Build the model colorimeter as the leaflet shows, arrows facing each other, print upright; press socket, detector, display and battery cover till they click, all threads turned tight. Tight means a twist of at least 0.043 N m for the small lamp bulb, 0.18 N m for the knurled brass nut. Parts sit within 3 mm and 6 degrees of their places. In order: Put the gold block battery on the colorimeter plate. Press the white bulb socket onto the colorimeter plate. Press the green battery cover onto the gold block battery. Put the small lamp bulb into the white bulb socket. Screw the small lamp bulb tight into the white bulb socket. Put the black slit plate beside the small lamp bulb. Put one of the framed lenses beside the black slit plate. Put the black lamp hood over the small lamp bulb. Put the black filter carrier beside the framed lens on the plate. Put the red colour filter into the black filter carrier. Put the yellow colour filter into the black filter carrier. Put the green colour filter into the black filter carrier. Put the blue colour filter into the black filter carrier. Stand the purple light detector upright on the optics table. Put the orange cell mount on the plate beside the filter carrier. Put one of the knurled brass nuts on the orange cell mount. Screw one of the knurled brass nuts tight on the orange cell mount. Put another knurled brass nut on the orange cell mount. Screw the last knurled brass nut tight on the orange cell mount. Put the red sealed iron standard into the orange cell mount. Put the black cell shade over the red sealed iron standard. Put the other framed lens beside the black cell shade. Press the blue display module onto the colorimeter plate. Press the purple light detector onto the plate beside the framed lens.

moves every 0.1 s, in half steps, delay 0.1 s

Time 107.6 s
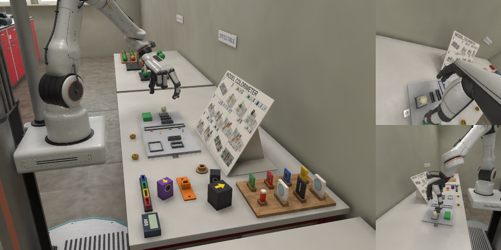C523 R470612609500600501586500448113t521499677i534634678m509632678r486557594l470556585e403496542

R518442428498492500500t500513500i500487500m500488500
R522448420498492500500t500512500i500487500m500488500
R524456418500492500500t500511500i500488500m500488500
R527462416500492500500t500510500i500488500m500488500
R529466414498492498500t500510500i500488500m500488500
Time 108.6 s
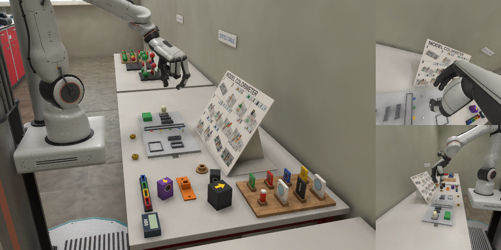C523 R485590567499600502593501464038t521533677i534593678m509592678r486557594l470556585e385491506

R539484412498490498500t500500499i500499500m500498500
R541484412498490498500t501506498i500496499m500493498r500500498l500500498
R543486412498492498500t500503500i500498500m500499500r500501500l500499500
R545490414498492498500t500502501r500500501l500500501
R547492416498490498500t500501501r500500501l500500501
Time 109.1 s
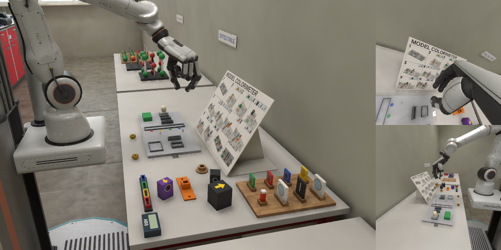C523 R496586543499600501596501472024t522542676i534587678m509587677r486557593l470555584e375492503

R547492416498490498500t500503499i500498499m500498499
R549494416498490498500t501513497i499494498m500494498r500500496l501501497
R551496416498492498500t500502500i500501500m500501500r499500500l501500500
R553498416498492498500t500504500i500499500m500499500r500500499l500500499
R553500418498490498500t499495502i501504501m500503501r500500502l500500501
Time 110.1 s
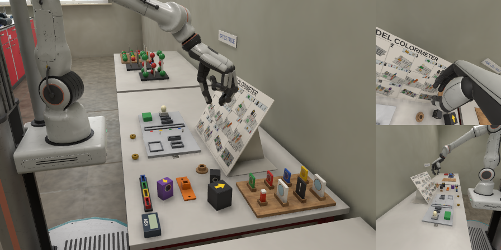C523 R525586498499600501600501493022t521545677i533588678m509588678r486557594l470556584e395490510

R558510426498490498500
R560512428500490498500
R562514430500490498500
R562516430500492498500
R562518432500492498500
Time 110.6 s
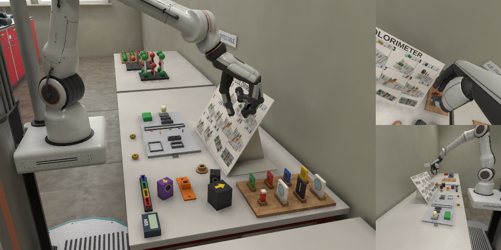C523 R542589479499600501600501502022t521545677i533588678m509588678r486557594l470556584e416494503

R564520434500490498500
R564522436498490498500
R564526438498492496500
R564530440500492496500
R564534442500492498500
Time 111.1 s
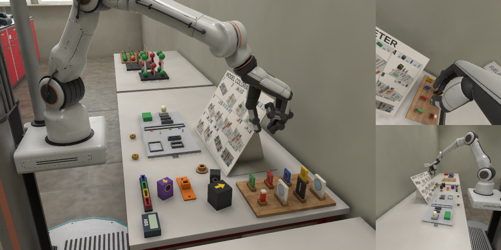C523 R560596461499600500599501511022t521545677i533588678m509588678r486557594l470556584e436506491

R564538446500492498500
R562544448500492498500
R558552452500492496500
R552560460498492496500
R540564470
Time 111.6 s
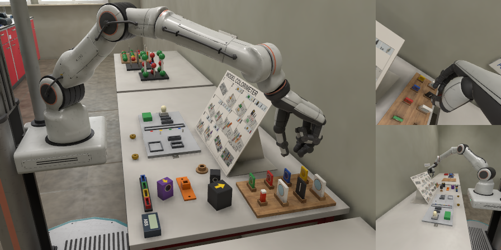C523 R576609447499600500598501520022t521545677i533588678m509588678r486557594l470556584e454525480

R528562480500498498500
R514550492
R506534500
R500514504
hold
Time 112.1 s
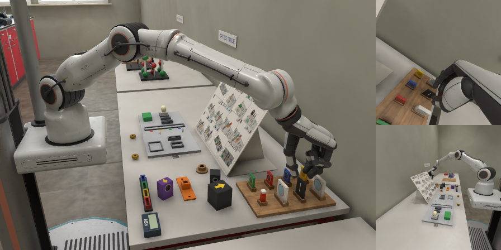C523 R580621444500600500598500521022t521545677i533588678m509588678r486557594l470556584e459534477

hold
hold
hold
R498496504
R498496506
hold
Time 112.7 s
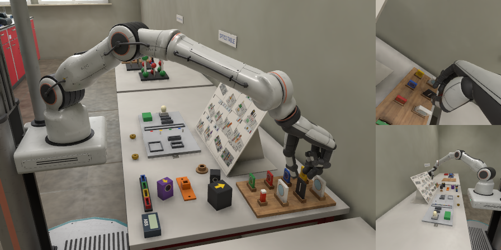C523 R580620444500600500598500521022t521545677i533588678m509588678r486557594l470556584e459534477

hold
R496496502
hold
R498498502
R502506502
R506516504
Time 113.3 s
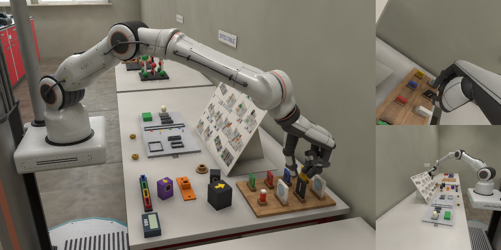C523 R580620444500600500598500521022t521545677i533588678m509588678r486557594l470556584e458533477

R508524506
R508528506
R504526504
R500522502t500504500i500497500m500498500
R498512502t500503499i500498499m500499500
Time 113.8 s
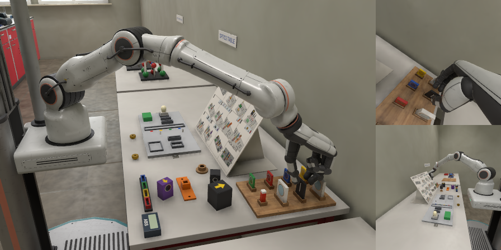C523 R582627445500600500598500521022t521545677i533588678m509588678r486557594l470556584e461537477

R496506500t501508498i500496499m500497499r500500498l500500498
Rt500501500i501500500m500501500r499500500l500499500
Rt500505499i500498500m500498499r500500499l500500499
Rt501510497i499495498m500495498r500500496l501501497
Rt500501501i500496501m500497501r500500501l501500501
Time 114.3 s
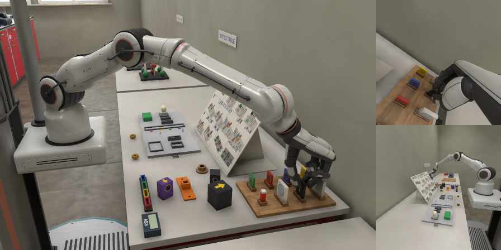C523 R582629445500600500598500521011t522553675i534584677m509585677r486557593l469556583e461538477

R498498502t499498502i500498501m500498502
Rt499496501i500503500m500502501
Rt501508497i499496498m500495498r500501498l500501498
Rt500501500i500498500m500497500r500501500l500501500
Rt500501501m500496501r500500501l500500501
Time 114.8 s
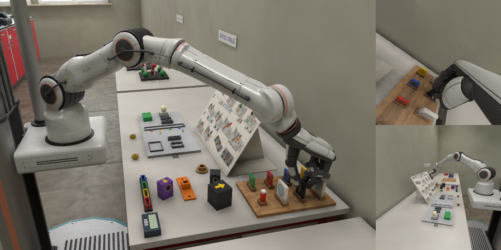C523 R582630445500600500598500521004t522556675i533580677m509581677r486557593l470556583e461538477

Rt500501500i500502500m500501500r500500501l500499501
Rt501509497i499499499m500498498r500500496l501500497
Rt502515494i499495497m500495496
Rt501512495r500500496l501501496
R498496502t501512496i499493498m499493497r500500496l501501496
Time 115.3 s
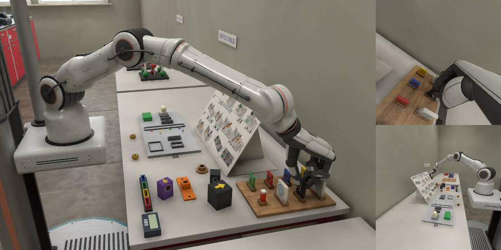C523 R582630445500600500598500521002t522557675i533581677m509580677r486557591l470556582e461538477

Rr500500496
R498492502r500501496l500501497
R498488500r500501496l500501497
R498480500
R498474500r500501496l500501497
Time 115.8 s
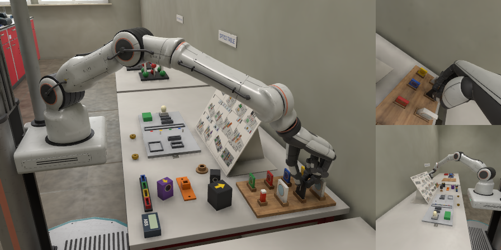C523 R582629445500600500598500521001t522557675i533580677m508580677r486558584l470558576e461538477

R498472502
R498476502
R498484502r499502498l500501499
hold
hold
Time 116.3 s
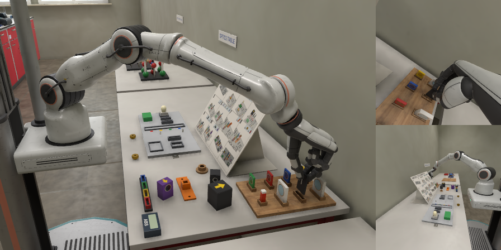C523 R582623445500600500598500521001t522557675i533580677m508580677r486560580l469559573e460536477

hold
hold
R492470506
R484440512500502498500
R466418524500508498500
R448418538500514500500
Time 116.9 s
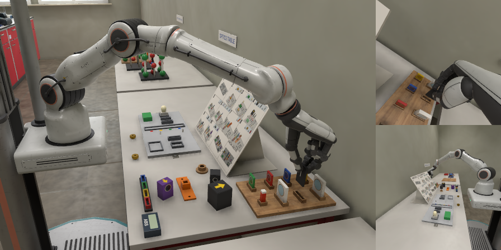C523 R580615447501600500598499519001t522557675i533580677m508580677r485560580l469560573e458532478

R434426550500518500500
R424436558500520502500
R420448564500520502500
R420454568500520502500
R418462571500522502500
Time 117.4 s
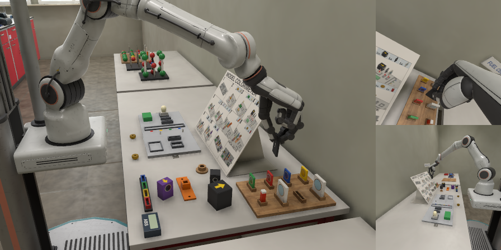C523 R562598461502600500600498501001t522557675i533580677m508580677r485560580l469560573e438507491

R418466571500524502500
R420472574500522502500
R424476576500522502500
R428482574502522502500
R434484570502520502500
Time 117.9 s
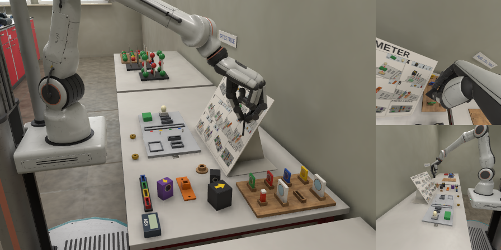C523 R539590482504600500597496477001t522557675i533580677m508580677r485560580l469560573e409492507

R436488570500520502500
R438490570500520504500
R438490574500520504500
R436492580500522502500
R433496586500524502500
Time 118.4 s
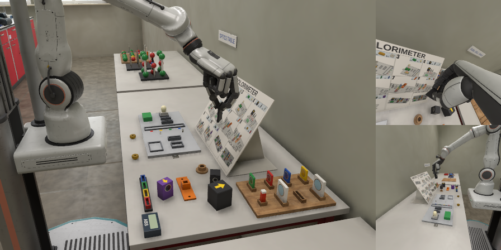C523 R522588501504600499591496459001t522557675i533580677m508580677r485560580l469560573e390490511

R433498590502524502500
R435500592502524502500
R435502594500526502500
R439504596500526502500
R443506596502524504500
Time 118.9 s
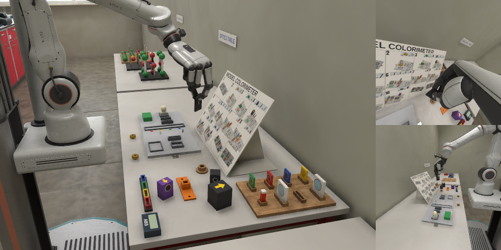C523 R504588525506600498578494438001t522557675i533580677m508580677r485560580l469560573e381491508

R443512598502524504500
R445514598502524504500t500513495i499494498m500494498r500501499
R449516600502524504500
R451518602502524504500
R453524602500524502500
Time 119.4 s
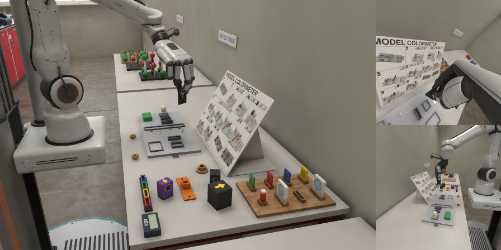C523 R491591548505600497564494423001t522558675i533580677m509580677r486561579l469560572e388490510

R455526600500524502500
R457530602502524504500
R459534602502524504500
R463540600502524502500
R465546596502522502500
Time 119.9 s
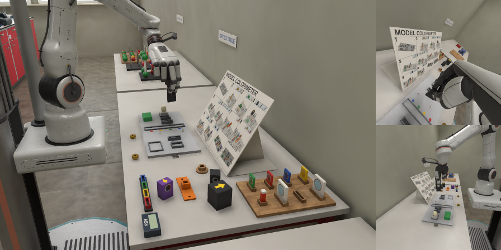C523 R479599578505600494542493410001t522558675i533580677m509580677r486561579l469560572e405494532

R469556592502520502500
R473566586502518502500
R478576570504516502500
R482578554504512502500
R490566532
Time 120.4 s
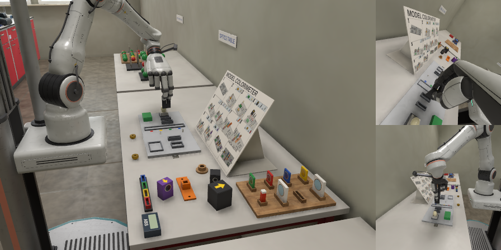C523 R473615597504600493528493404001t521558675i533580677m509580677r486561579l469560572e412502551

R496548514502502500500
R498526502
R498508500
hold
hold
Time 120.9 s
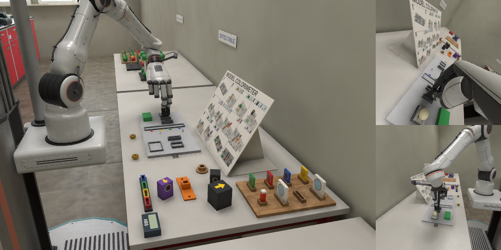C523 R472624600504600494526493404001t521558675i533580677m509580677r486561579l469560572e415507558

hold
hold
R500500496
hold
R500498496
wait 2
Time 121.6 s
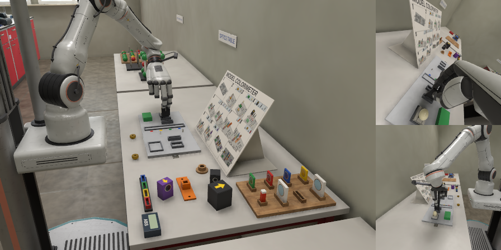C523 R472624600503600494526493404001t521558675i533580677m509580677r486561579l469560572e415507557

Rm499493497
R500502498
R498506500496502500500
R498508502494502502500
R498508502492502502500
R500508500494500500500
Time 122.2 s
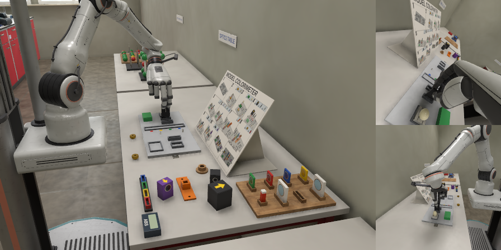C523 R472625600503600492526491404001t521558675i533580677m508580677r486561579l469560572e416509559

R498510498
R498508498500500500500
R498508498
R500508498
R500510496
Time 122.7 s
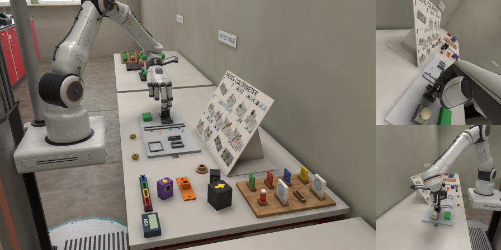C523 R472628600502599489525488404001t521558675i533580677m508580677r486561579l469560572e417511562

R500508496
R498508498
R498506498
hold
hold
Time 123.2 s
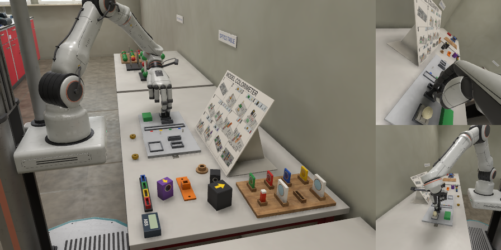C523 R472630600503599489525488404001t521558675i533580677m508580677r486561579l469560572e417512563

R500498498
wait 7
Rt501509497i499496499m500495497
Rt500503499i500499499m500498499
Rt500499500i500501500m500501500
Rt500499500i500501500m500501500
Rt500499500i500501500m500502500
Ri500501500m500501500
hold
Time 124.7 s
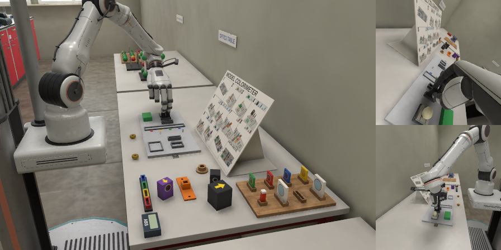C523 R472630600502599489525489404005t521555675i533582677m508582677r486561579l469560572e417512563

R498494498r501500500l499500500
R498486498
R500472498
R500462498r499500500l501500500
R500464498t500499500r499500501l501500501
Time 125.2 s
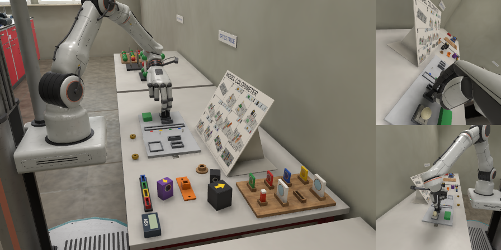C523 R472627600502599489526489404006t521555675i533583677m508582677r487561579l467560572e417511562

R498474498t500496501m500501500r500496504l502498505
R498486498t500495501r500497509l502497507
Rt500496501i500501500m500501500r500499506l501498504
Rt500497501i500501501r500500504l501497504
Rm501501501r500500503l501498504
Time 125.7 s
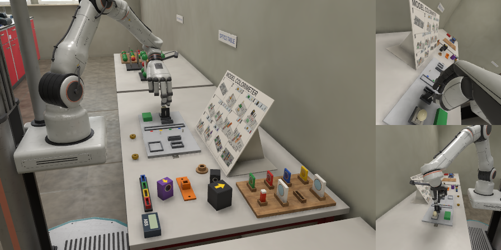C523 R472622600502599489525489404011t521551676i533583677m508583677r486558587l469557579e416509559

R500494494t500495500i500504500m501504500l501499505
R502472482500496500500t500494500i500506500m500506500r500500503l500500502
R506452464500492500500r500500503l500501502
R510444436502486500500r499500503
R517450412502482500500
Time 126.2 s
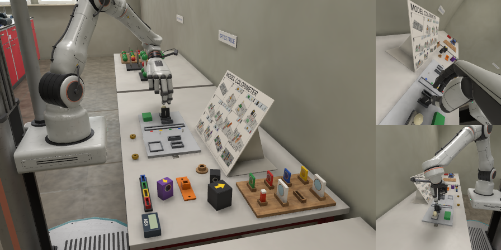C523 R473616597503599489528489405023t521544677i533589678m509589678r486557592l470555584e414505555

R521458398500478500500r500500501
R523468396500476500500
R527474394500476500500
R529476394500476500500
R531480394498476500500
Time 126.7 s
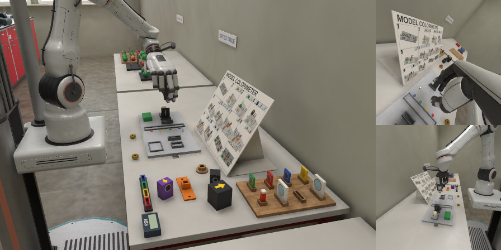C523 R479606568504600493549492413025t521544677i533590678m509589678r486557593l470556585e401492526

R533484394498476498500
R537486394500476498500
R539486394500474500500
R543488394500474500500
R545492396498474498500
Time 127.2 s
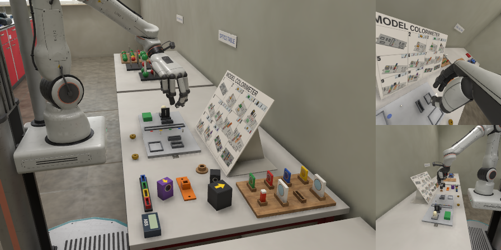C523 R488603543504600495567494426025t521544677i533590678m509589678r486557593l470556585e390490511

R547494398498476498500
R549494398500476498500
R553494398500474498500
R555496400498474498500
R557498406498476498500
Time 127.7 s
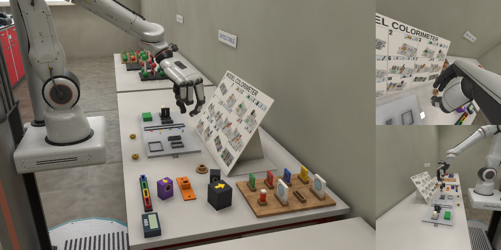C523 R502601514503600498585496447025t521544677i533590678m509589678r486557593l470556585e381491510

R555498412500478498500
R553500418500480498500
R546500428498482496500
R542500436498484496500
R538498444498486498500
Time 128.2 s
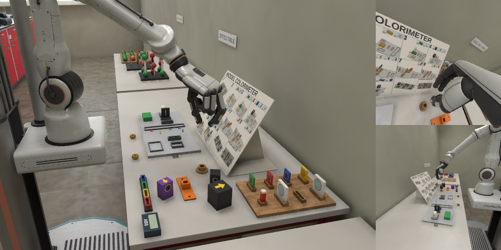C523 R515602495503600499593497463025t521544677i533590678m509589678r486557593l470556585e390490511

R536500448498488498500
R536502450500488498500
R536504450500488498500
R540504448500486498500
R542506448500484500500
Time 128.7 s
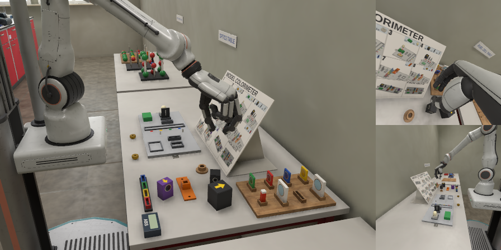C523 R526603480503600500597497477025t521544677i533590678m509589678r486557593l470556585e404491507

R548508442500484500500
R558510434498480500500
R566514428498478500500
R572518424500476500500
R574520424500476500500
